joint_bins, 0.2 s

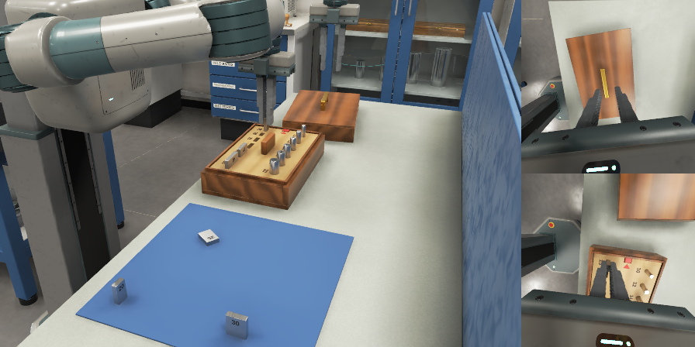R joints 100 -2 -91 105 -81 86 18, 430 140 84, 0 0 -100, 100 -2 0, 8. L joints 112 65 -97 109 -77 99 -39, 531 403 164, 0 0 -100, 99 11 0, 32. Torso joints 637. Base. Camera 788 -891 484, -30 84 -45, 94 34 0

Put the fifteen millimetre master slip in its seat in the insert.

127 128 127 128 127 127 128 1 128 128 128 128 128 128 128 63 128 128 128 128
